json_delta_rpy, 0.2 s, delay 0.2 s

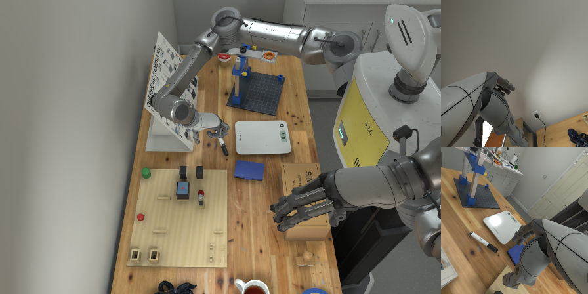R 484 -280 168, -1 0 -100, -98 -18 1, 74, tips 11 6 134, 26 96 135, 7 96 135, -10 43 71. L 384 288 659, 49 3 -87, -87 -1 -49, 104, tips 9 10 133, 25 -112 135, 6 -113 135, -11 -113 131. Base. Camera 571 541 1229, -9 -58 -81, -99 16 0

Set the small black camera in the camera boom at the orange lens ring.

{"right": {"position": {"x": 29.6, "y": 34.0, "z": -19.6}, "rotation": {"roll": -0.1, "pitch": -0.3, "yaw": -5.2}}, "left": {"position": {"x": 0.1, "y": 0.4, "z": -0.1}}}
